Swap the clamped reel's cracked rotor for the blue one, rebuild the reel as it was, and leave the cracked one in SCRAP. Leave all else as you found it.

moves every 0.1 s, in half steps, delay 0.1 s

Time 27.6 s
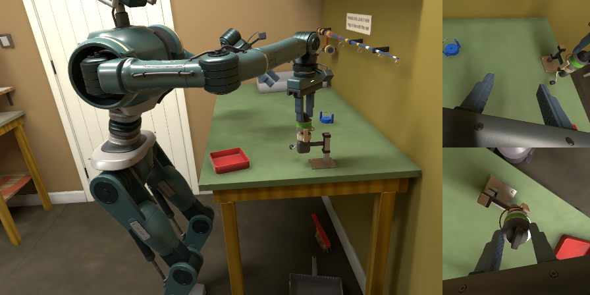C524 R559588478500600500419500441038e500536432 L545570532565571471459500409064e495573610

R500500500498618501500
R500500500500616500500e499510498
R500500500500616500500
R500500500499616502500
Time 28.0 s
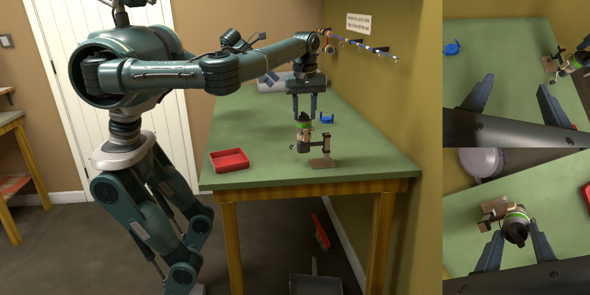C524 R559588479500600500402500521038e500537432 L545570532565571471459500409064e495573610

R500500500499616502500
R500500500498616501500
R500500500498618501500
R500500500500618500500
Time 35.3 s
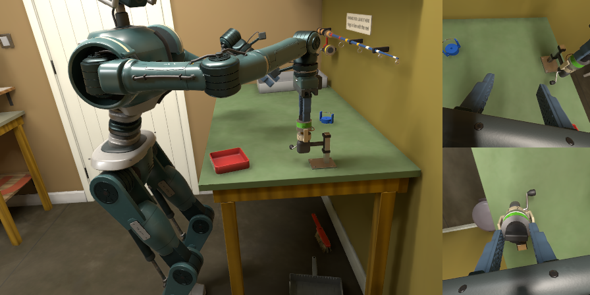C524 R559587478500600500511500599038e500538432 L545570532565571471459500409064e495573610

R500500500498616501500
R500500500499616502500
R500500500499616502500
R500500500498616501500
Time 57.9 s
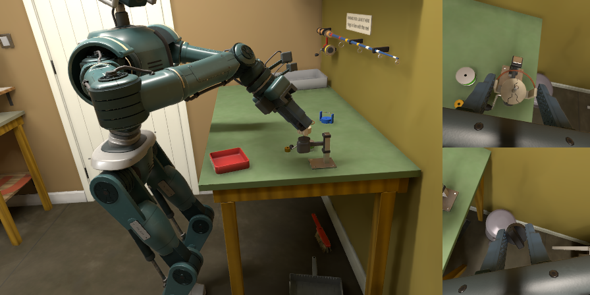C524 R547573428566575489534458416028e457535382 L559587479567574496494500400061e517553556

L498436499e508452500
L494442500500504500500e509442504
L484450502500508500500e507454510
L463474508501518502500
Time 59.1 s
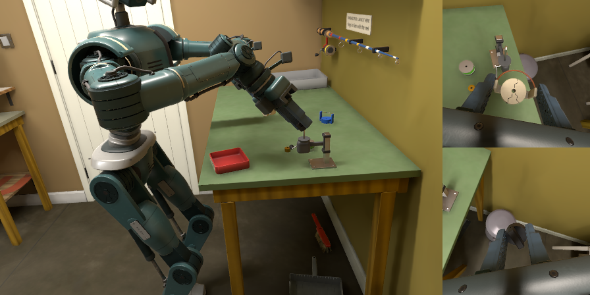C524 R547573428566575489534458416028e457535382 L531573484558574466449500414061e519544574

L419522514500540500500e491510542
L421534516500540500500
L421550516500538500500
L427570514501534502500
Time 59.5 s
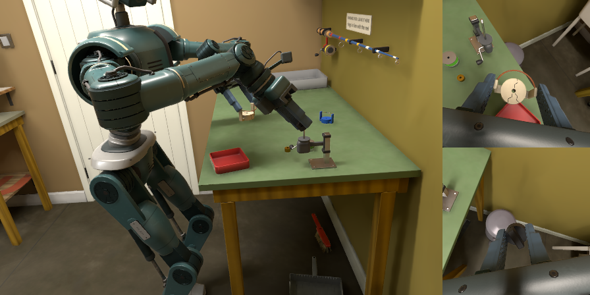C524 R547573428566575489534458416028e457535382 L514577487546574451427500432061e517547583

L437586512500530500500
L455594509500522500500
L473594506500514500500
L488574503
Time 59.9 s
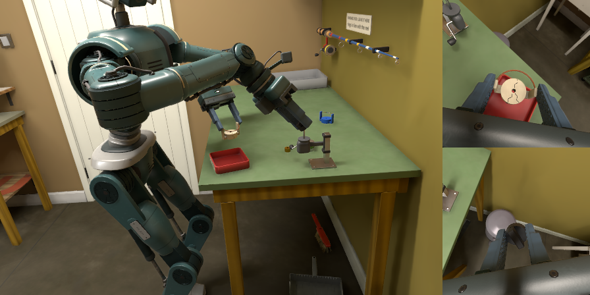C524 R547573428566575489534458416028e457535382 L501594490534574442414500449061e513558590

L494552502500502500500
L498526501
hold
hold
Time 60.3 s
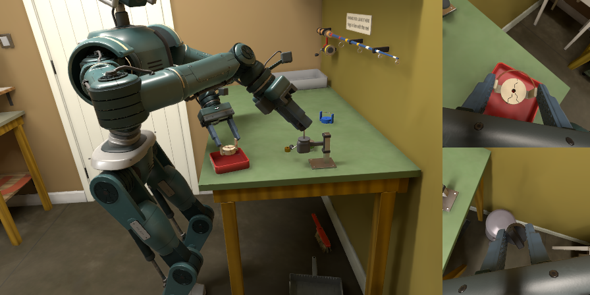C524 R547573428566575489534458416028e457535382 L499606490533574441412500452061e509566593

hold
hold
L496508507
L489520513
L491534511
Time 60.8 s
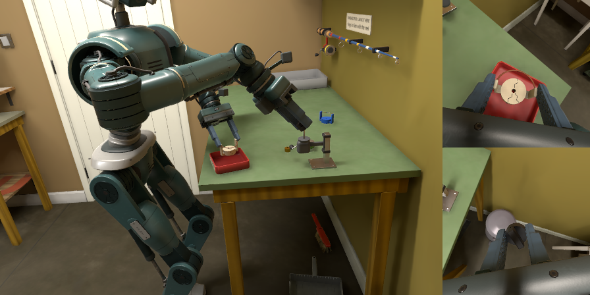C524 R547573428566575489534458416028e457535382 L499607491533574441412500452061e508566593

L495542505
L499538502
L498530501
L499520496500502500500e465548510
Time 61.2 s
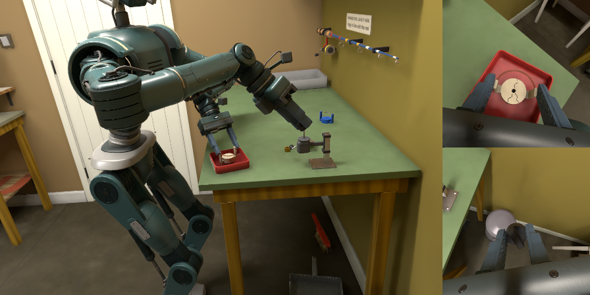C524 R547573428566575489534458416028e457535382 L498614492533574441412500452061e505570595

L499516498501502502513e438576517
L501510504e448558515
hold
hold
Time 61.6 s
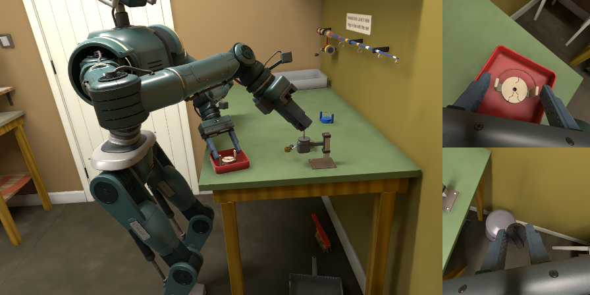C524 R547573428566575489534458416028e457535382 L497617492531575441412499452074e496581598

hold
hold
L500480500
L502462501500498500500
L512450507500494500500
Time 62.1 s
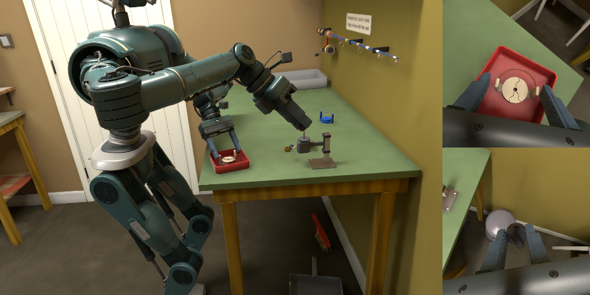C524 R547573428566575489534458416028e457535382 L498616492532574441412500452074e496581598

L526454520500488500506
L550466538500478500500
L573482552500470500500
L586490561500464500500e492472544
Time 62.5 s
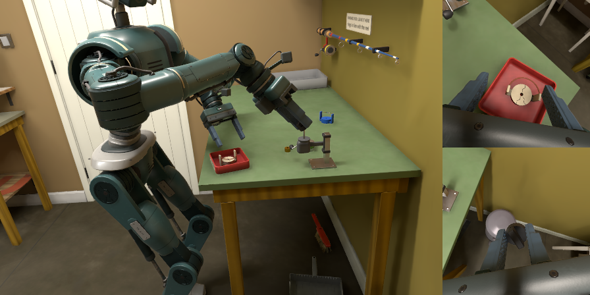C524 R547573428566575489534458416028e457535382 L503607496537574444417500445080e498577600

L589492564500462500500
L591494566499462498500
L589496566501462498500
L589496566502462499500
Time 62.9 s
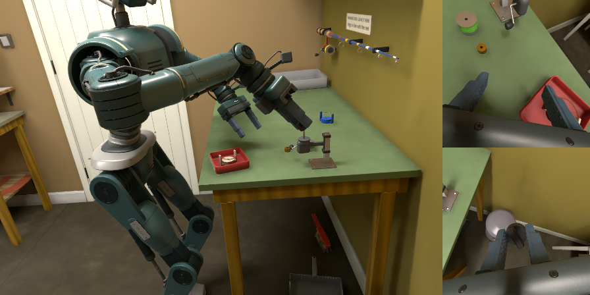C524 R547573428566575489534458416028e457535382 L522605510550574456434499425080e496572609

L589496566500462500500
L589498566500462500500e499482517
L590500568500460500500e501484512
L588502569500460500500e502488506
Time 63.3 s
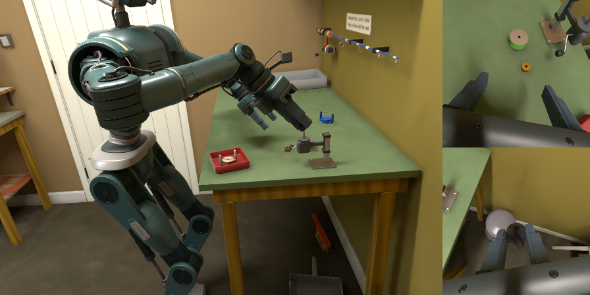C524 R547573428566575489534458416028e457535382 L540605523560575471457500410080e495569613

L585504567500462500500
L585504567499462498500
L587504567499462498500
L585506567500462500500
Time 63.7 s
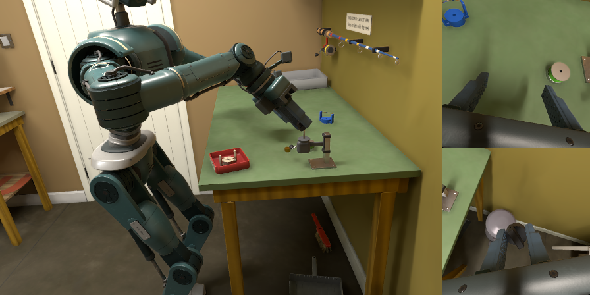C524 R547573428566575489534458416028e457535382 L559605538566574489484500401080e495567614

L586508569502462499500
L583512568502462499500
L583510566500462500500
L585512565500460500500
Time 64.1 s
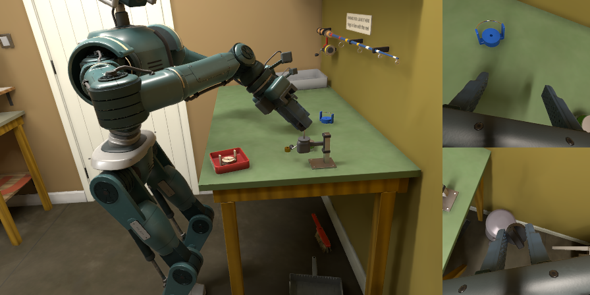C524 R547573428566575489534458416028e457535382 L576607552566574508511500401080e498567610

L583514566500462500500
L579514565499464498500
L573514559499466498500e534482457
L556510544502474499500e533472464
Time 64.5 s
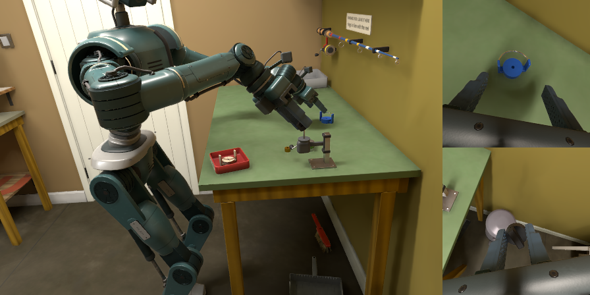C524 R547573428566575489534458416028e457535382 L594610566562575525538500407080e504567602

L539504528502482499500e525472472
L518502514e513484486
hold
hold
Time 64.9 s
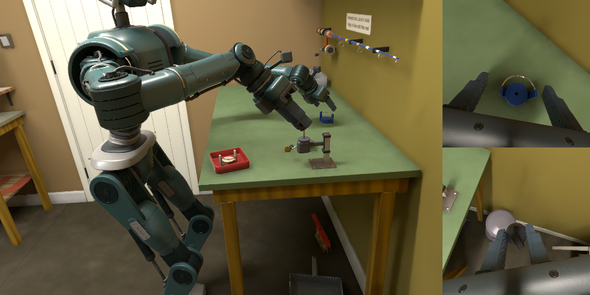C524 R547573428566575489534458416028e457535382 L603612573557574534551500414080e509562595

hold
L503508495500492500500e508496485
L506516490500484500495e516490468
L506528490500484500500e517492464
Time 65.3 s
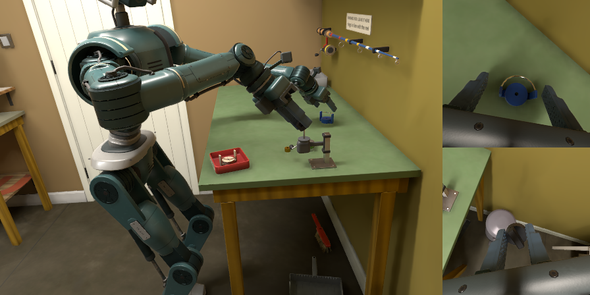C524 R547573428566575489534458416028e457535382 L603613572556574536554500416079e510562595

L502538493500490500500e511496472
L501538498
L502530499
L500524500
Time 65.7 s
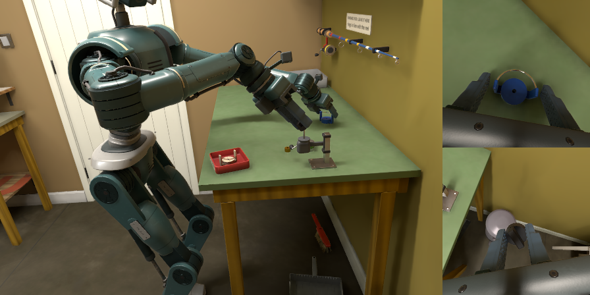C524 R547573428566575489534458416028e457535382 L604620571554574540559500419075e512561588

L500516500
hold
L500502500
L500500500500500500482
